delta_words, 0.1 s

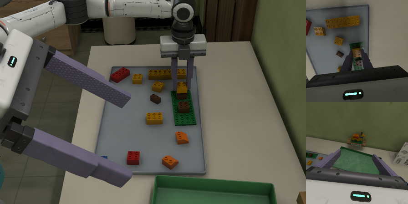R -52 335 343, 78 62 4, 5 0 -100, 128. L 71 717 938, 0 100 0, 100 0 4, 30. Base. Camera 774, -2 64 77, 100 3 0

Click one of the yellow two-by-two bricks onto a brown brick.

R right 0 L down 2 close 9 B500500500
